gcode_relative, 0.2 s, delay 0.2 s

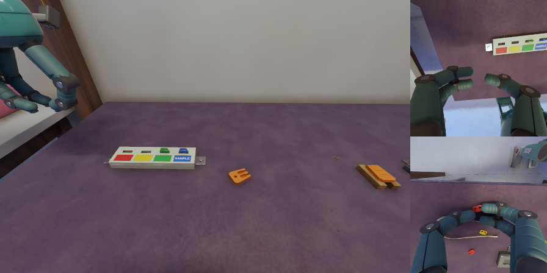R 232 -520 11, 0 1 -100, -6 100 1, 7, tips 0 -14 129, 12 12 131, -12 8 129. L 415 239 132, -1 0 -100, -18 -98 0, 18, tips 0 18 130, 12 -17 131, -12 -16 130. Base. Head 0 36. Camera 195 0 240, 81 0 -59, 0 -100 0

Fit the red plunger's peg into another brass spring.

T1 G91 G1 X14.1 Y-26.7 Z23.3 A0.0 B0.0 C0.0 S0.0
T2 G91 G1 X0.0 Y0.0 Z0.0 A0.0 B0.0 C0.0 S18.5
